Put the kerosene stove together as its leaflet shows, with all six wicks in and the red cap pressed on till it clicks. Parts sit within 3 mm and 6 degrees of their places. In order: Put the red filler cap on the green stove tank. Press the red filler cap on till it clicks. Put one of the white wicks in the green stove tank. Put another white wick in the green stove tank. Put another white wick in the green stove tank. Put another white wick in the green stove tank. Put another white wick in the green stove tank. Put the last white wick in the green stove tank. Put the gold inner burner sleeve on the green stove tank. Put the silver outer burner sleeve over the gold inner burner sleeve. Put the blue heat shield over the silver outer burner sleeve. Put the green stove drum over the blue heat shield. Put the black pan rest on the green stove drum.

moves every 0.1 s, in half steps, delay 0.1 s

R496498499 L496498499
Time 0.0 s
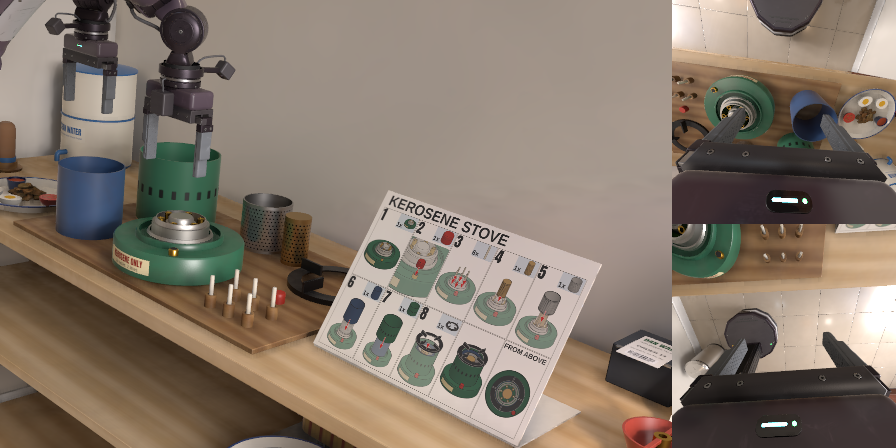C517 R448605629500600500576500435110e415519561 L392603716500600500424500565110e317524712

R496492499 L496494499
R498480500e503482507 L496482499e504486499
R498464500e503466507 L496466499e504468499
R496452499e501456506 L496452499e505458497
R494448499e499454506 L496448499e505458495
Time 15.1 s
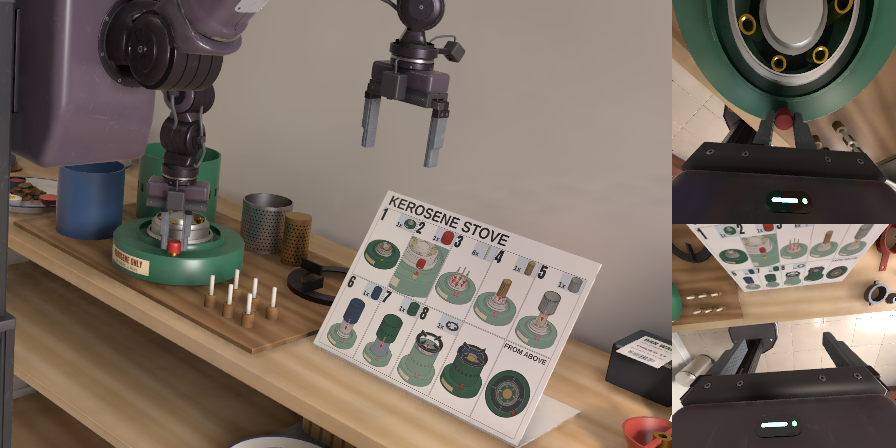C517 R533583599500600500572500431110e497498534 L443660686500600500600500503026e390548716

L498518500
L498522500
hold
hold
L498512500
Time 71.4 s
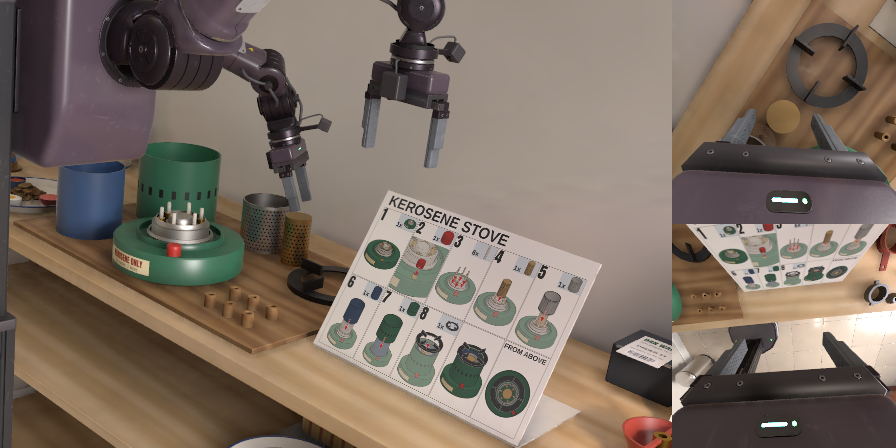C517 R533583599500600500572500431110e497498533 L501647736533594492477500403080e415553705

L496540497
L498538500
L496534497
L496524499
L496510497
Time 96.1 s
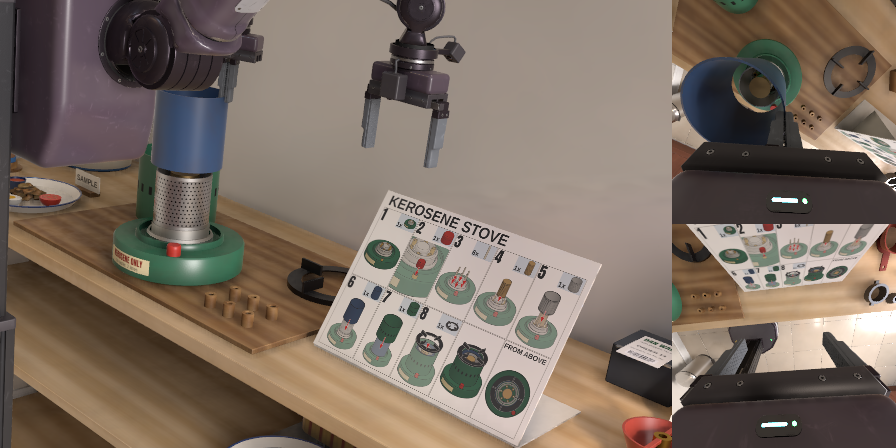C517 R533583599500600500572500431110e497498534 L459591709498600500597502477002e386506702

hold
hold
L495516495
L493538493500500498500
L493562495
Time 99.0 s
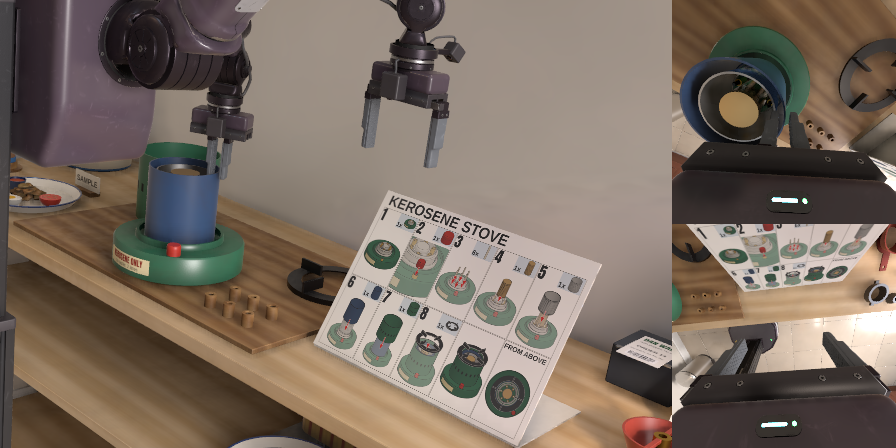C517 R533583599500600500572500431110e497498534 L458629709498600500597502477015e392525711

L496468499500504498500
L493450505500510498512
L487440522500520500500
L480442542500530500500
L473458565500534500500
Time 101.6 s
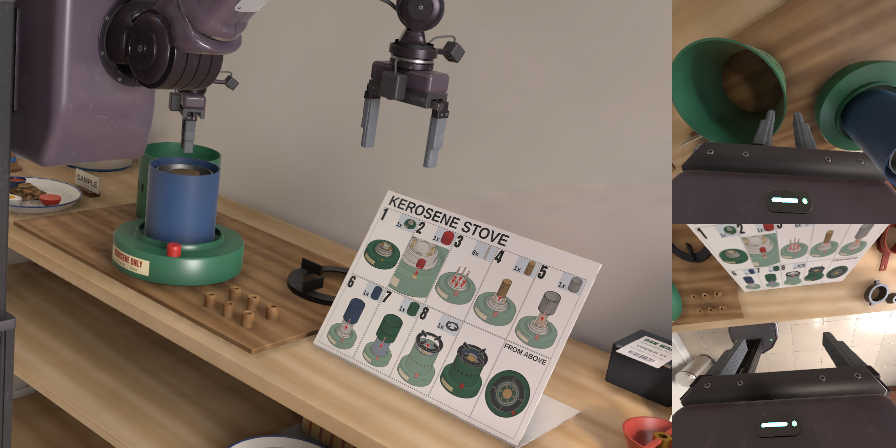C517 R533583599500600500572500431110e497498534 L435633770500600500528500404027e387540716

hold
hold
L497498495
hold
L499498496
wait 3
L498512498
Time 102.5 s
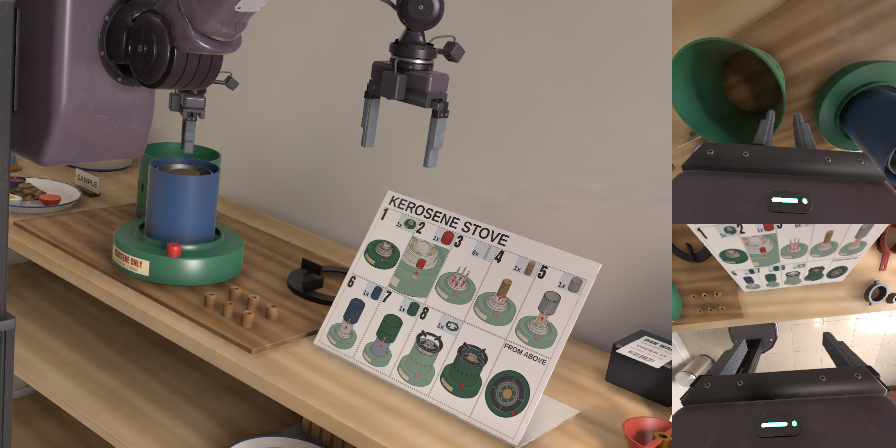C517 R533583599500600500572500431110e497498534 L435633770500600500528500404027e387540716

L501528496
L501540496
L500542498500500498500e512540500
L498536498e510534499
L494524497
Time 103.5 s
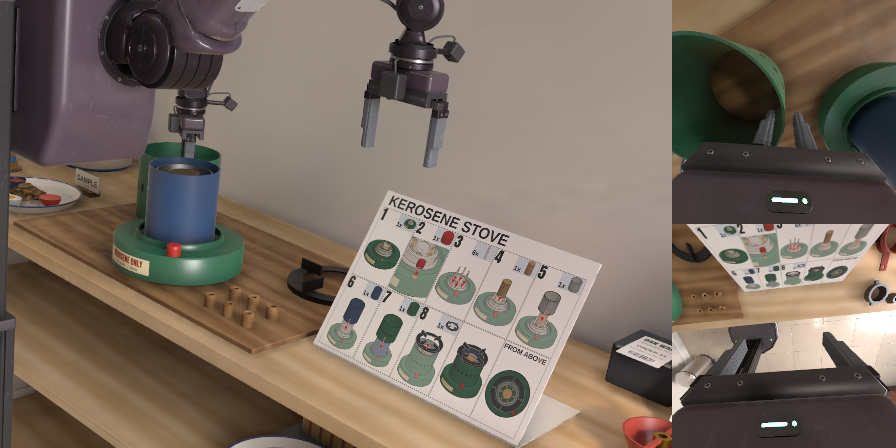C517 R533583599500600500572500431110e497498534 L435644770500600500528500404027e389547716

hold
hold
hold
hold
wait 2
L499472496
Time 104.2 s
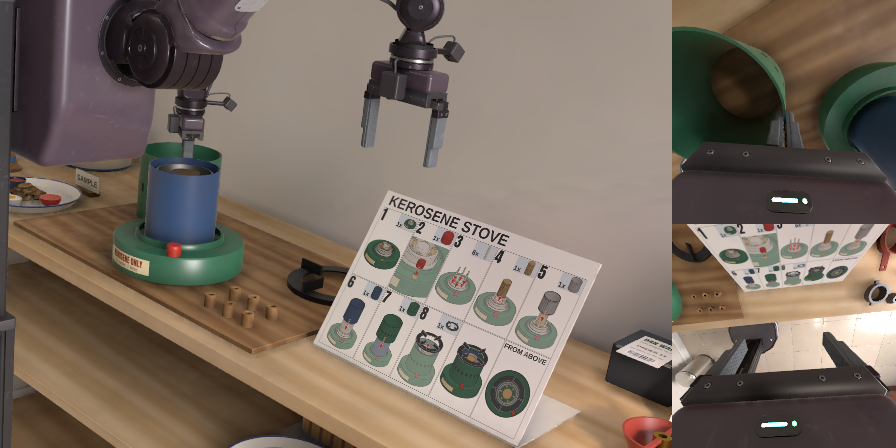C517 R533583599500600500572500431110e497498534 L435644770500600500529500404002e389548716

L499442496
L499410496
L500392488504500501500
L501384478
L503390468504500501500
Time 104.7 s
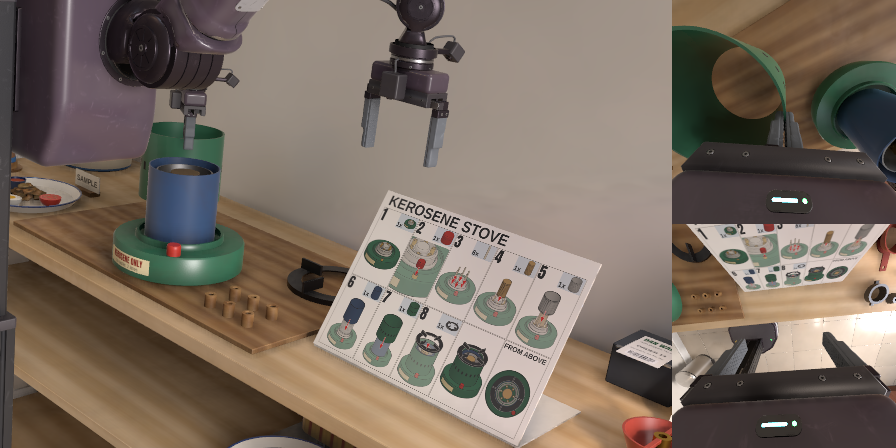C517 R533583600500600500572500431110e497498533 L435628769500600499529499404002e385538716

L506396458e482440487
L508404447e482432481
L508412432e481434479
L509422421504500501500e479438477
L511434411e482440473
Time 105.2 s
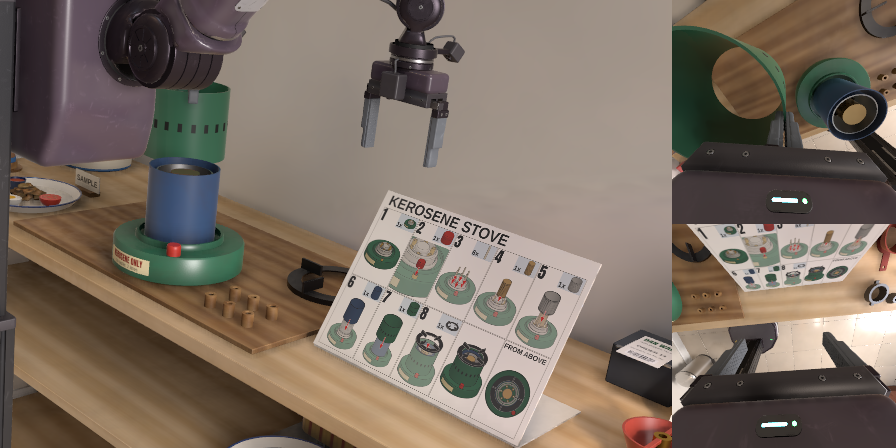C517 R533583600500600500572500431110e497498534 L437601756500600500529500404002e377521713

L512446405e486448474
L514456401e492454473
L515466397502500500500e495460475
L515472393504500501500e500462474
L515476393e505468477
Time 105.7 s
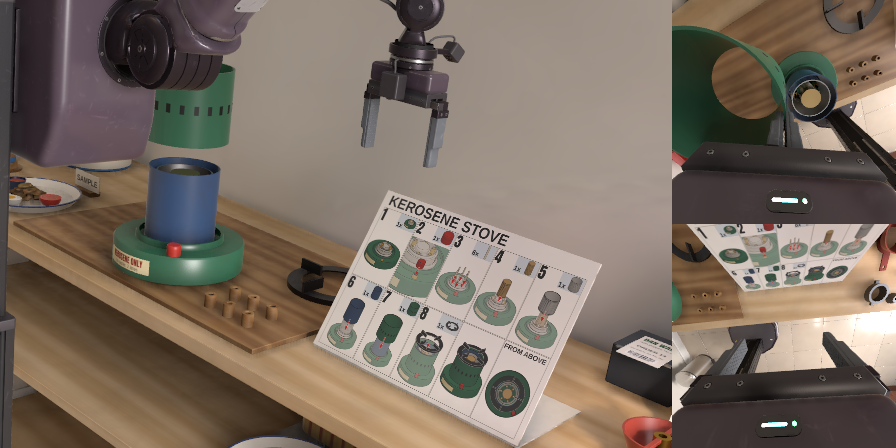C517 R533583599500600500572500431110e497498534 L441588730500600501529501404002e371508706

L516482391e510478483
L515486393e517476480
L515496397e523472477
L514506405504502501500e529482484
L510520431e531498496
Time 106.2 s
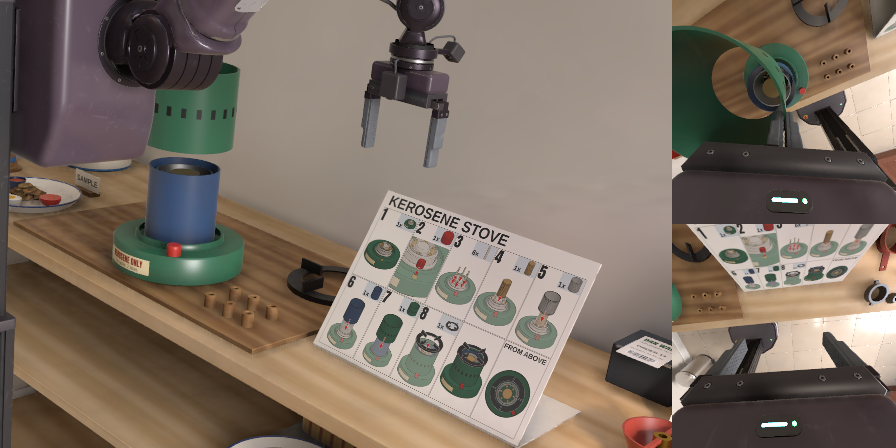C517 R533583599500600500572500431110e497498534 L446585702499600502529502404002e372500700

L506528460e526506504
L502518486500500500500e516504502
L498504498
hold
hold
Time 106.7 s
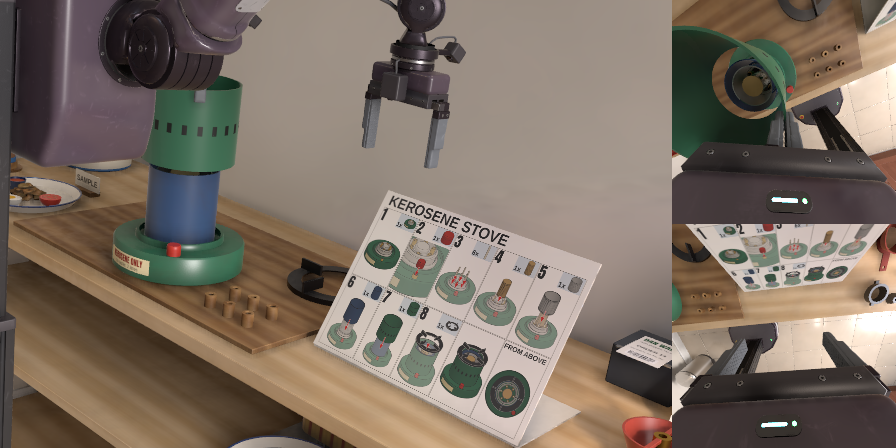C517 R534583600500600500572500431110e497498534 L448590692499600502529502404002e376500700

L496496499504500501500
hold
hold
hold
hold
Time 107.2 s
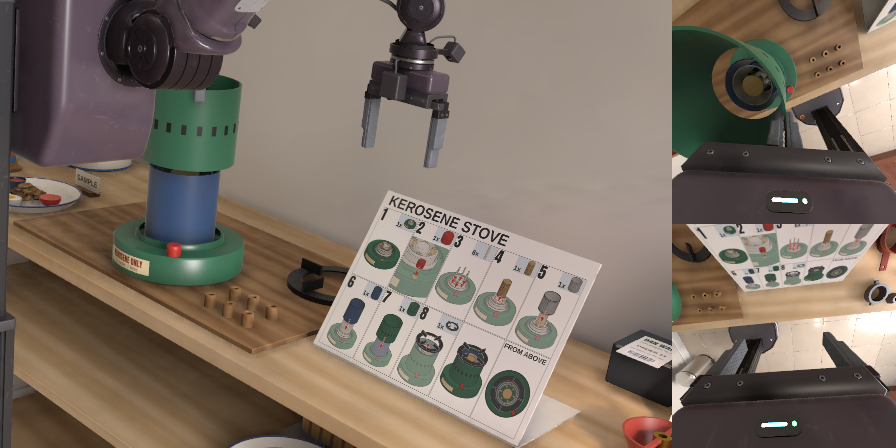C517 R533583599500600500572500431110e497498534 L448589691499600503529503404002e376500700

L496496499504500501500
hold
L496498499
L494512499498500500500
L492530501496500499500
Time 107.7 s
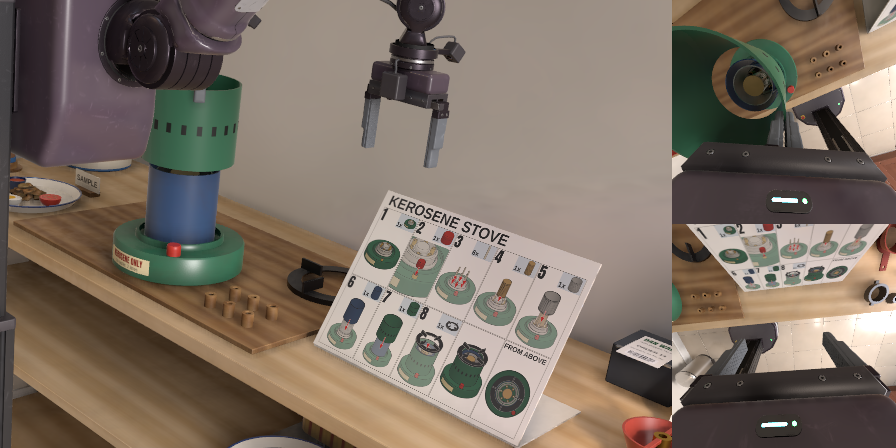C517 R533583599500600500572500431110e497498534 L448591691499600502529503404002e376501700

L493556503
L496578501
L496590499
L498590500
L498586498e530554529
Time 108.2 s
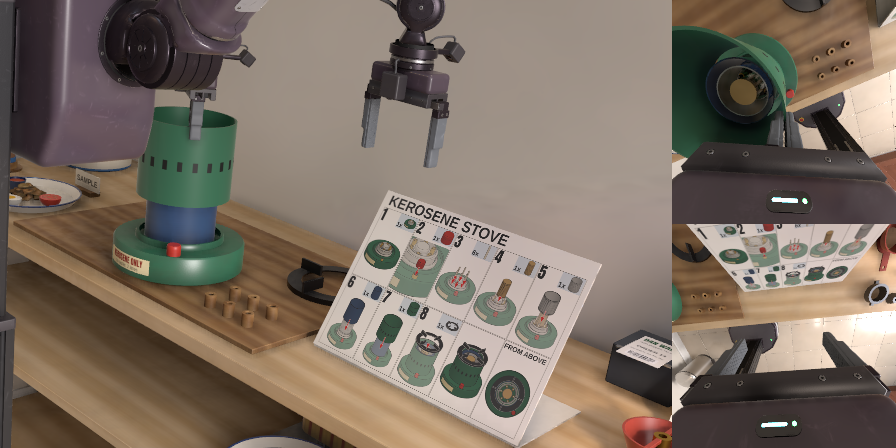C517 R533583599500600500572500431110e497498534 L448610692499600501529501404002e380508706

L496578497e527554526
L496556499e518536517
L496536501502498500500e515518506
L496524499e512510504
L496518497502500500500e512508502
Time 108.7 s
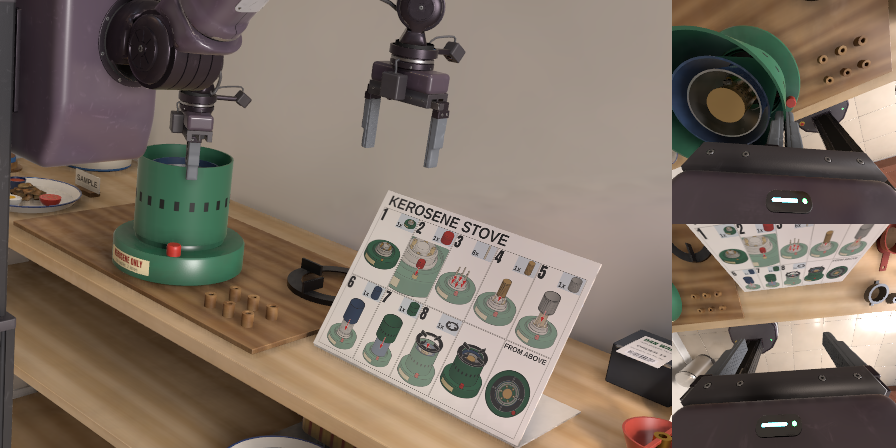C517 R533583599500600500572500431110e497498534 L447627692500600501529501404002e385520711

L498510500e508504501
Le506500499
hold
hold
L498500502500500500511
hold
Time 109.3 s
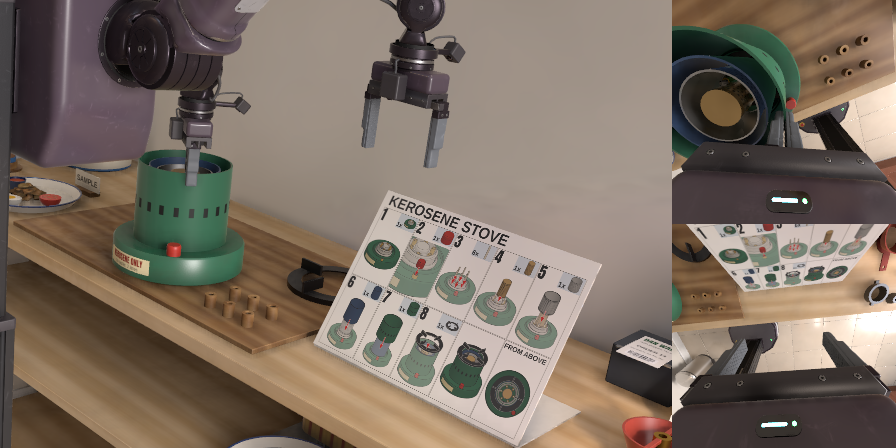C517 R533583599500600500572500431110e497498534 L447629692500600500529500404002e387521711

hold
hold
L496496499
L496474497
L498452498500500498535
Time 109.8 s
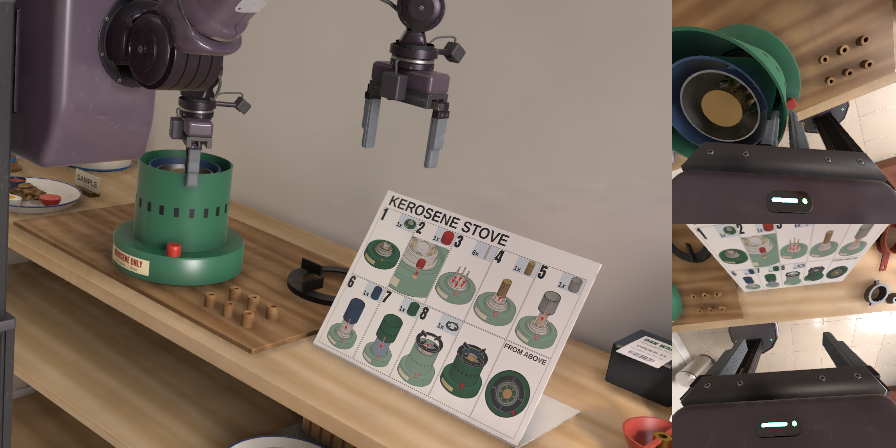C517 R534583599500600500572500431110e497498534 L447629692500600500529501404013e387521711

L507440497500504498500e490468488
L521444497501508496500e502468484
L547466495501512494500
L572494492501514494500
L586520490501516494500
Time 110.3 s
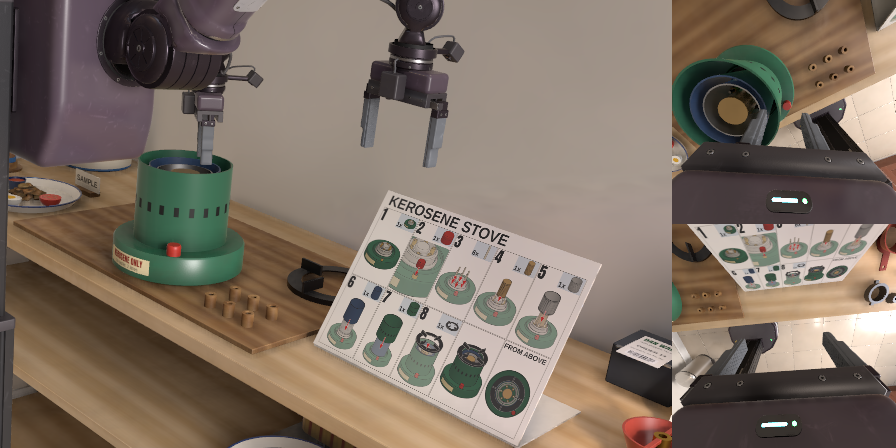C517 R533583599500600500572500431110e497498534 L455617691504600501522500403048e386515708

L592538489501516492500
L592548489501516490500
L589552488502518488500
L585556488502518488500
L584558490501516490500
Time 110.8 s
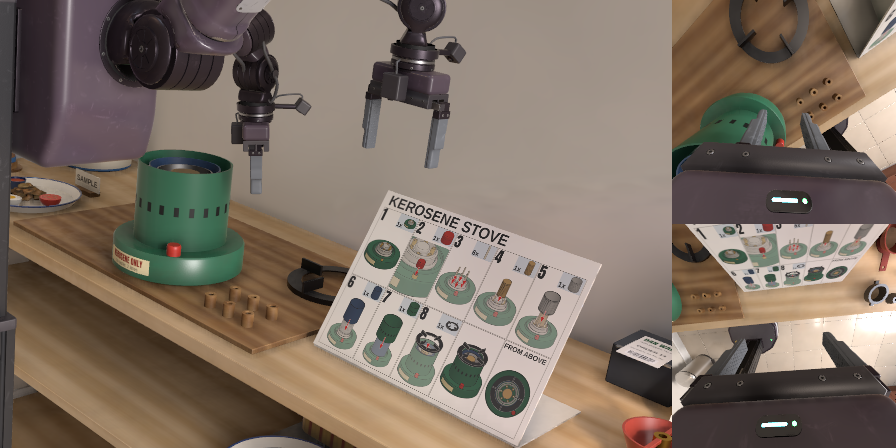C517 R534583599500600500572500431110e497498534 L481628688511599501507500400048e407522704

L586560490499516490500
L584564490499518490500
L582566492499518490500
L580566491500516488500
L574570490500516488500e546590462
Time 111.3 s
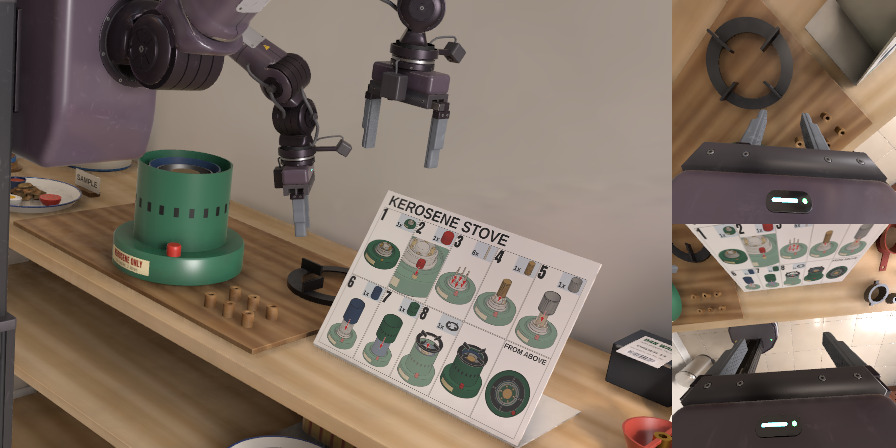C517 R534583599500600500572500431110e497498534 L507648685520598498489500401048e427541693

L564574493499516490500e540602457
L543568496499514492500e524592461
L523550497499510494500
L506528501501504496500
hold
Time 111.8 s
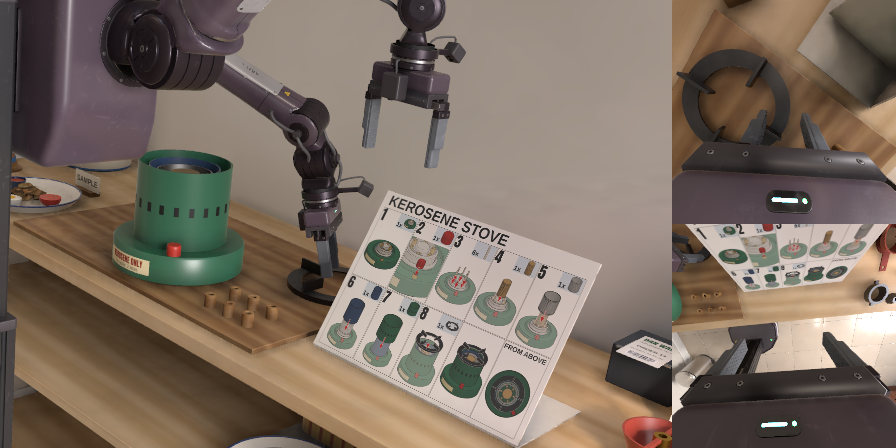C517 R534583599500600500572500431110e497497534 L518663684525597494478500402048e433558685

L494500499
hold
hold
hold
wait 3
L495498503
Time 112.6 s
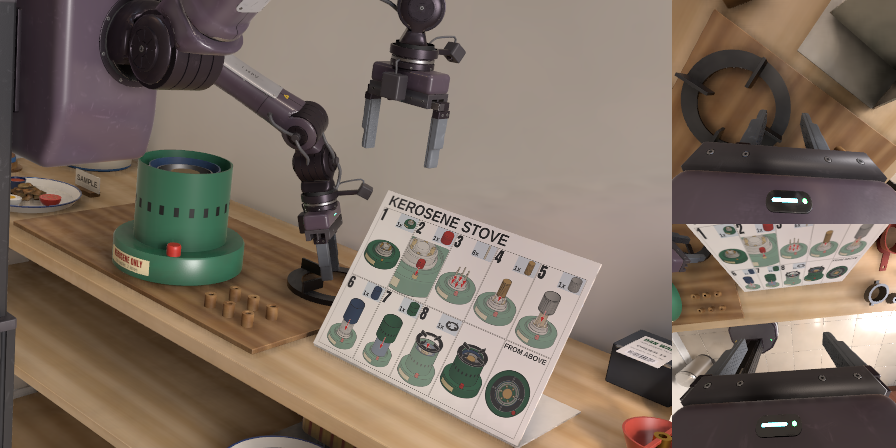C517 R534583599500600500572500431110e497497534 L518663684525597495479500402048e433559685

hold
hold
hold
L496514499
L496532501e505540480
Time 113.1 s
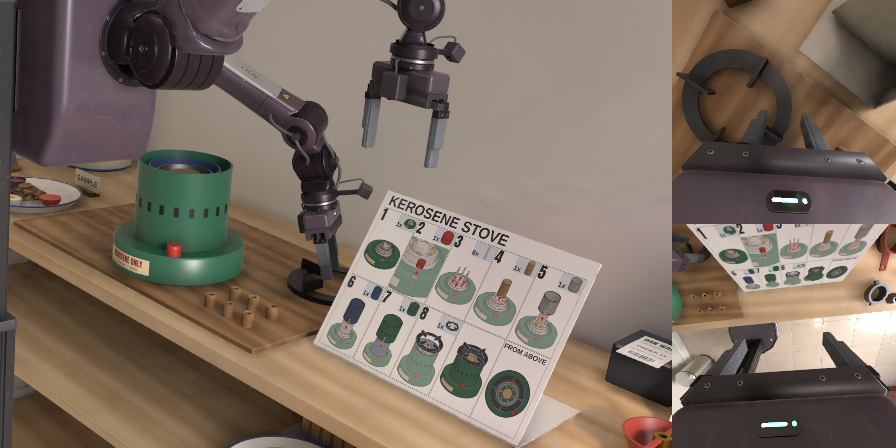C517 R533583599500600500572500431110e497497534 L518665685525597495479500402048e433560685

L494544501
L494546501
L496538499
L496526497
L496512499
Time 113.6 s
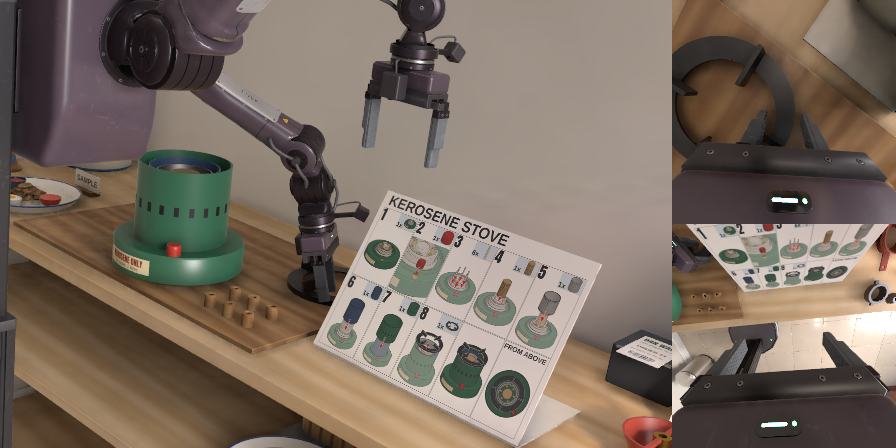C517 R534583599500600500572500431110e497498534 L518675685525597495479500402048e434569680

L496502499
hold
L494498501500500500460
L494498501500500500460
L496498499500500500460
hold
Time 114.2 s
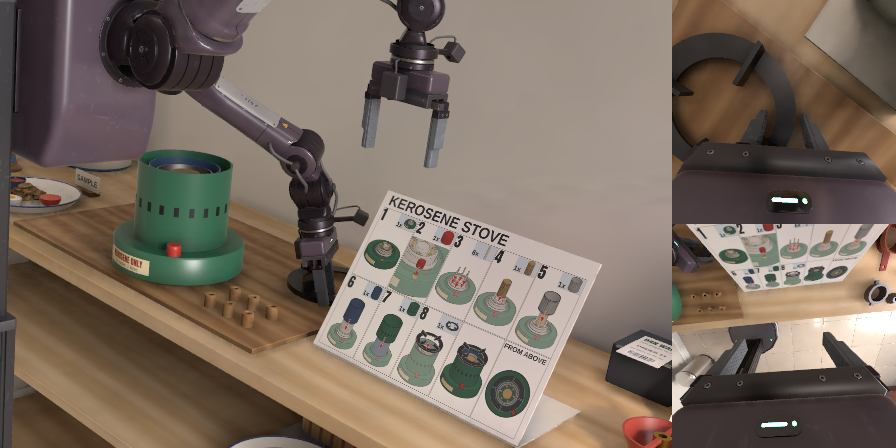C517 R533583599500600500572500431110e497498534 L518676685525597495478500402048e435571678

L494496499500500500461
L494496501
hold
hold
hold
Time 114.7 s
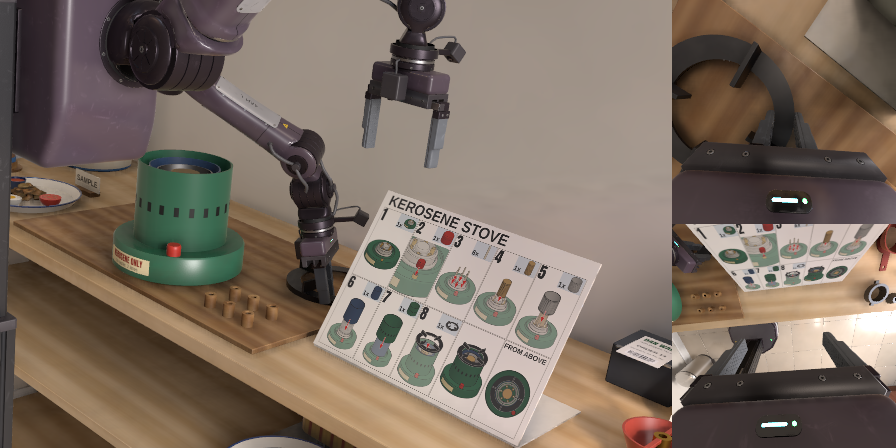C517 R534583599500600500572500431110e497498534 L518677685525597494478500402027e435571678

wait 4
L494494499
hold
hold
hold
L496474499
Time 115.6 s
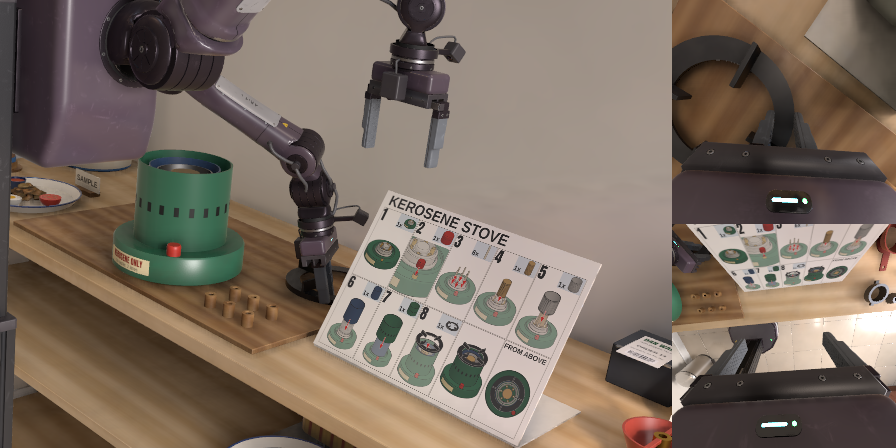C517 R534583599500600500572500431110e497498534 L518676685525597494478500402027e435571679

L496446499
L494418501
L488400500
L482394501
L476396501
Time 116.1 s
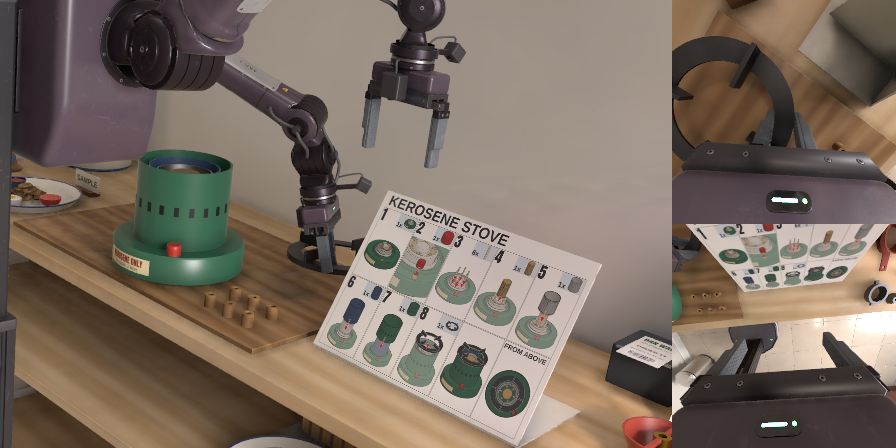C517 R534583599500600500572500431110e497498534 L517658685525597494479500402027e432559688

L469398502
L461400505
L451408505500502500500
L441414506
L428422508
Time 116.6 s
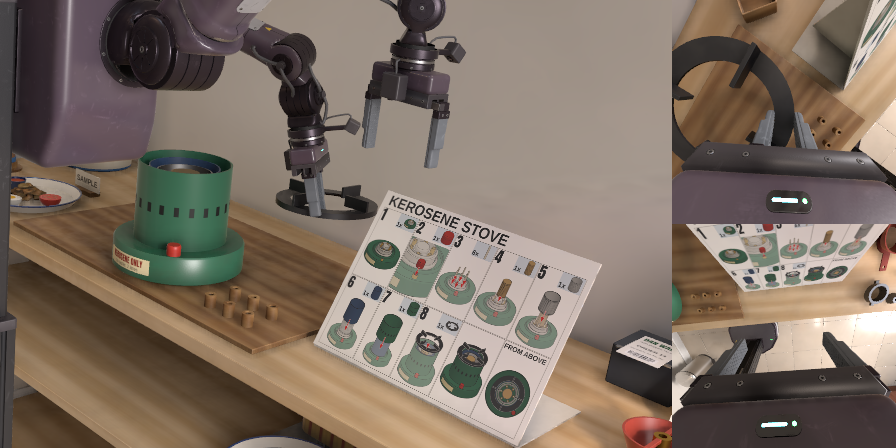C517 R534583599500600500572500431110e497498534 L507632686525597494478500402027e421541700

L418432508
L410446509
L404458510
L399470512
L395480511
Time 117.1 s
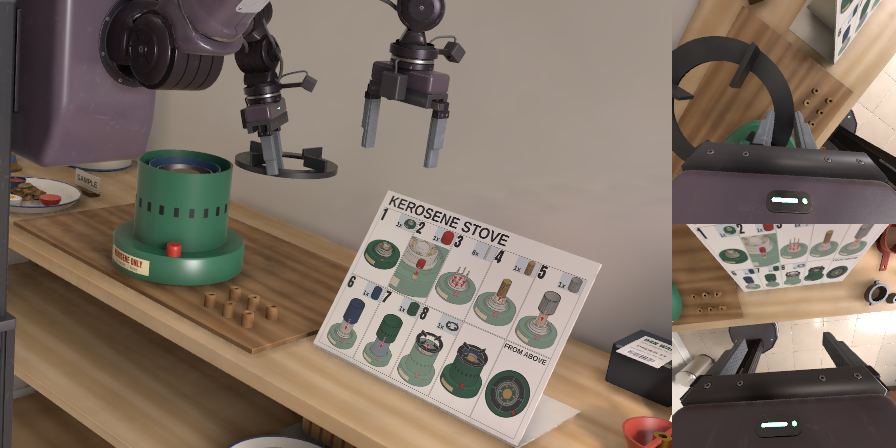C517 R533583599500600500572500431110e497498534 L484617688525596494478500402027e399530710

L395486511
L393488511e403494514
L393490511
L396492509
L398498510
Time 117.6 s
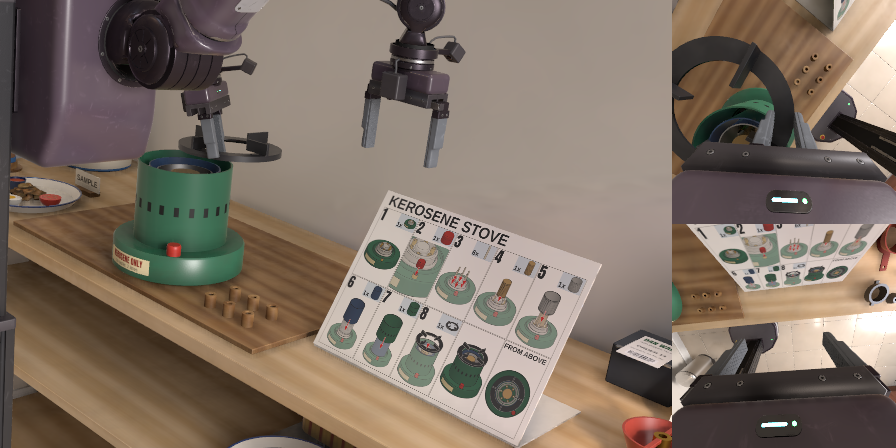C517 R533583599500600500572500431110e497498534 L454613691526596494478499402027e366530716

L402502510
L426510508
L453514503
L478510501
hold
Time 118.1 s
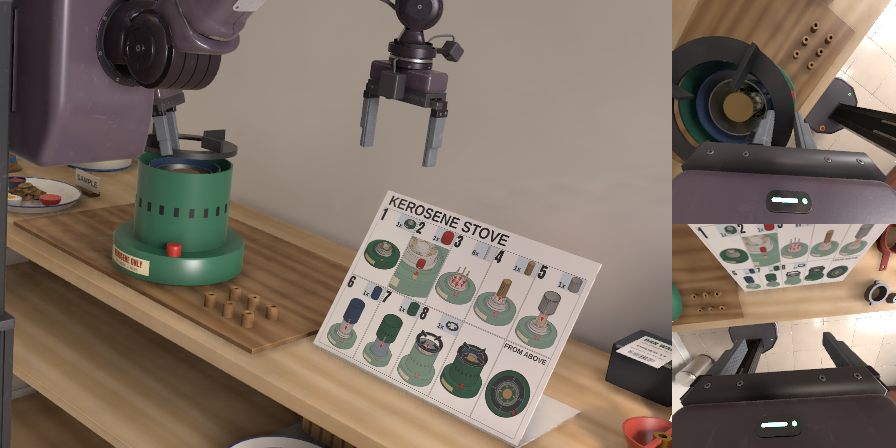C517 R533583599500600500572500431110e497498534 L437616692525597493478499402027e349535713

hold
L498498498504500499500
hold
L496496499
hold
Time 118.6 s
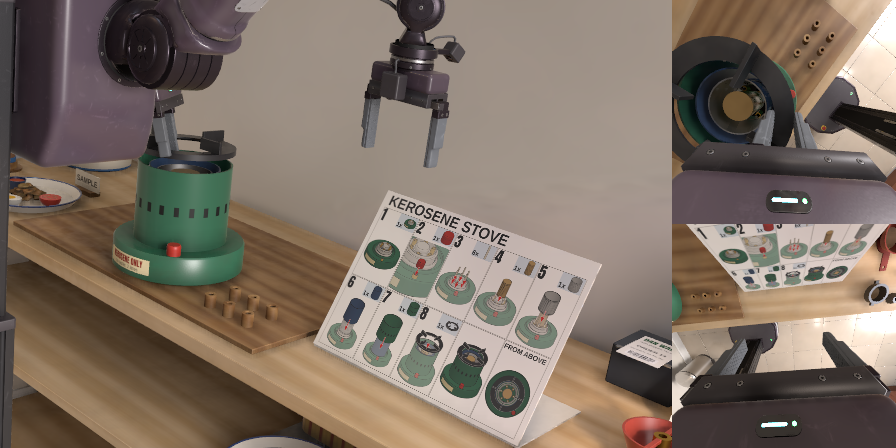C517 R533583599500600500572500431110e497498534 L437616692525597494478500403027e348536713

hold
hold
hold
L498498498
L500500498
hold
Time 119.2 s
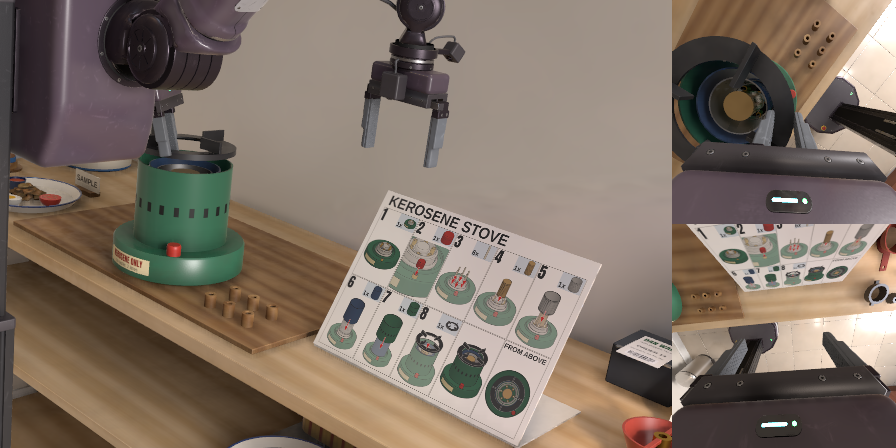C517 R533583599500600500572500431110e497498534 L437616692525597494478500402027e349536713

hold
hold
L498504500504504501500
L498512500508506501500
L500522500
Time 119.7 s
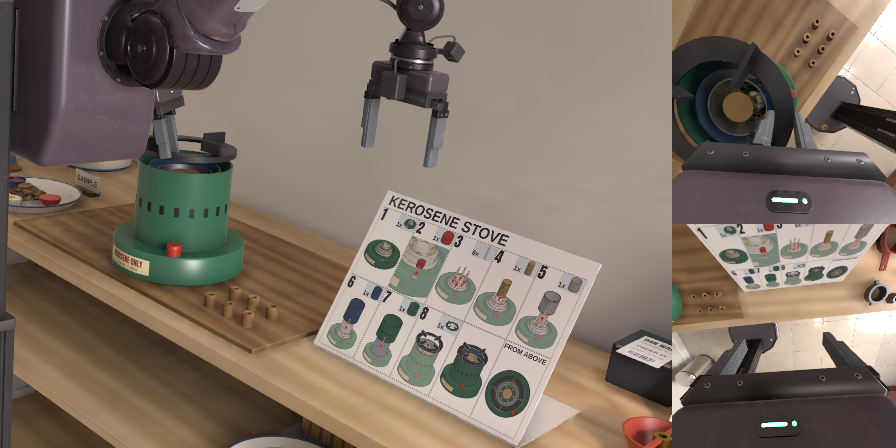C517 R533583599500600500572500431110e497498534 L437618693525597495476501403027e349536714

L500528500e512502504
L498528500
L496520499
hold
L498500500
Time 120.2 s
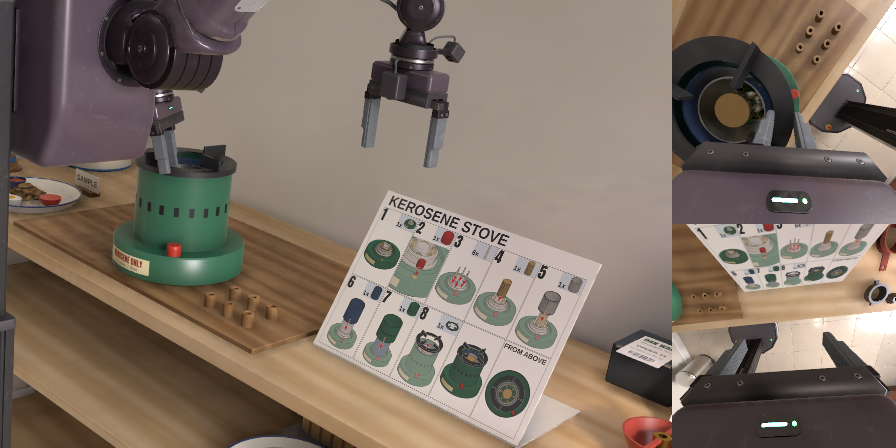C517 R533583599500600500572500431110e497498534 L437625693524597496475503403027e352537714

hold
hold
L498498498500502500513
hold
hold
hold
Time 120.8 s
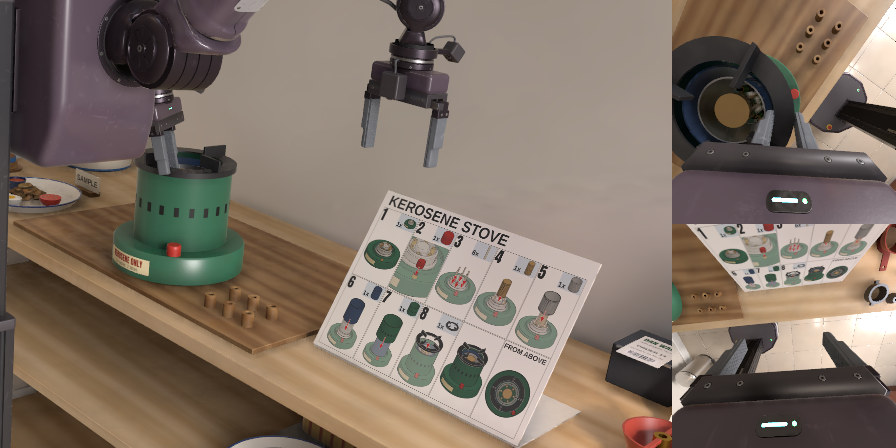C517 R533583599500600500572500431110e497498534 L437625693524597496475503403037e352537715

L498496498
L498478500
L498458498
L499446494
L504440486499500504540
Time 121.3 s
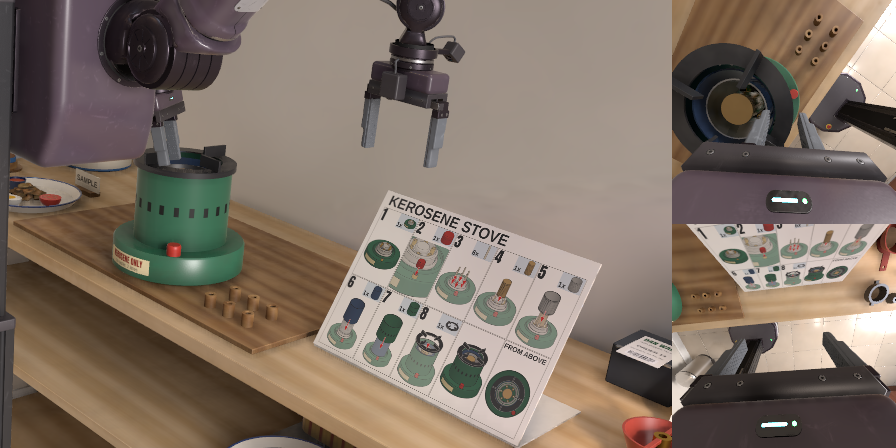C517 R533583599500600500572500431110e497498534 L437618693524597496474503403040e351536714

L519442466499500506540
L532446444501500508540e575448501
L540454429501500510540e591442497
L543460425501500510540
L541470425501500508539
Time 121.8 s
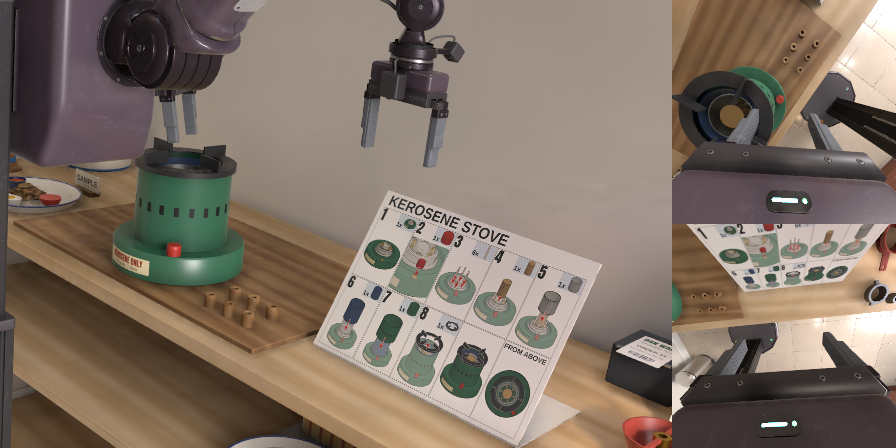C517 R533583599500600500572500431110e497498534 L445604680518598497474501403078e364524714

L536480432501500506500
L523496451499500506500
L512510471
L504510488
hold
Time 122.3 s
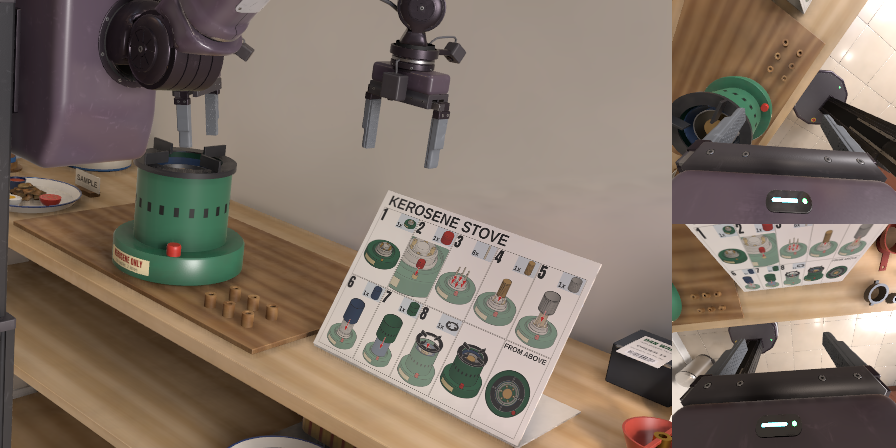C517 R534583599500600500572500431110e497498534 L453602666512599497475500403110e385518710

L496500501
hold
hold
hold
hold
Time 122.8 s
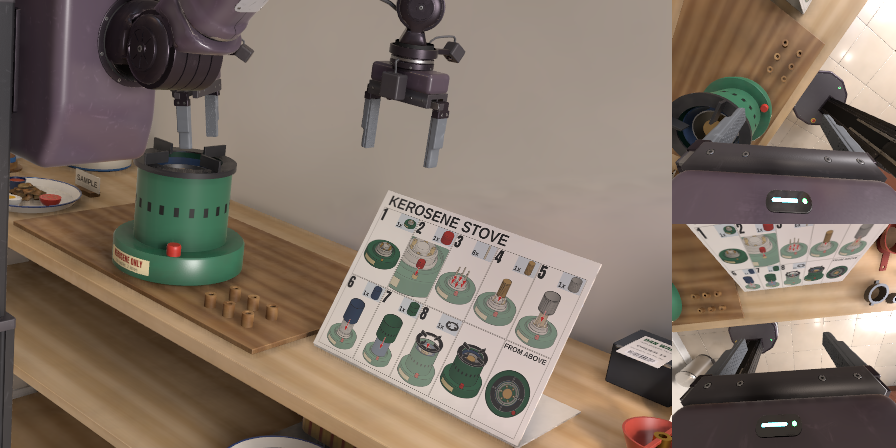C517 R533583599500600500572500431110e497498534 L453603667512599497474500403110e385518710

hold
hold
hold
hold
hold
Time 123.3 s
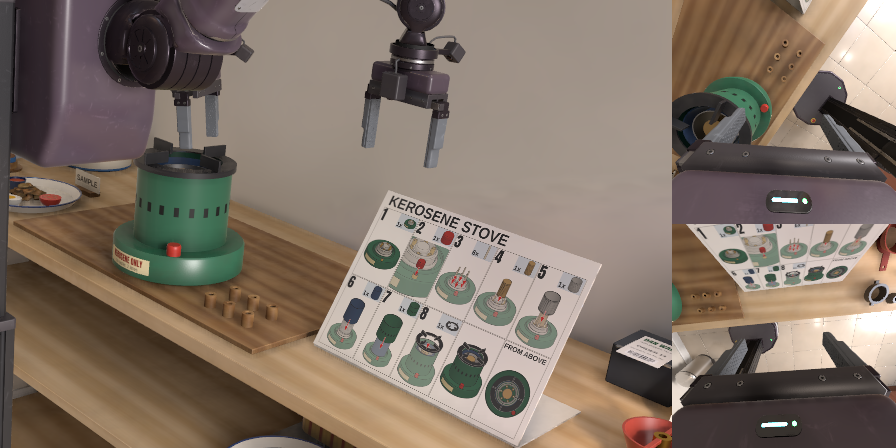C517 R533583599500600500572500431110e497498534 L453603667512599497474500403110e385518710

hold
hold
